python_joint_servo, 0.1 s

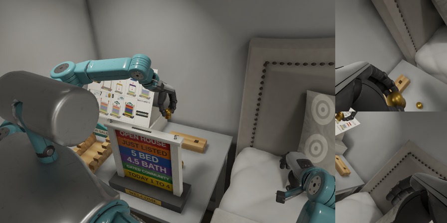R joints 36 51 15 101 79 -81 -23, 537 -404 1036, 32 19 -93, 79 48 37, 49, tips 15 15 124, 24 78 125, 7 78 126. L joints 115 25 -87 91 78 -81 71, 567 60 1069, -13 -13 -98, -99 -1 13, 23, tips 15 -26 124, 24 -65 126, 6 -65 125. Torso joints 253. Base. Camera -51 -478 1613, 63 55 -55, 63 -78 -6
right.servo_j([0.628, 0.882, 0.259, 1.762, 1.376, -1.413, -0.395])
right.gripper.move(0.049)
right.move_thumb(0.015, 0.015, 0.124)
right.move_index(0.024, 0.078, 0.125)
right.move_middle(0.007, 0.078, 0.126)
left.servo_j([2.001, 0.437, -1.524, 1.594, 1.369, -1.421, 1.243])
left.gripper.move(0.023)
left.move_thumb(0.015, -0.026, 0.124)
left.move_index(0.024, -0.065, 0.126)
left.move_middle(0.006, -0.065, 0.125)
torso.move(0.253)
base.move(0.000, 0.000, 0.000)

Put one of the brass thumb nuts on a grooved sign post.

right.servo_j([0.630, 0.883, 0.260, 1.763, 1.378, -1.414, -0.393])
right.move_index(0.023, 0.079, 0.125)
right.move_middle(0.007, 0.079, 0.126)
left.servo_j([2.072, 0.355, -1.520, 1.649, 1.410, -1.474, 1.395])
left.gripper.move(0.008)
left.move_thumb(0.017, -0.044, 0.119)
left.move_index(0.023, -0.055, 0.123)
left.move_middle(0.006, -0.058, 0.122)
torso.move(0.252)
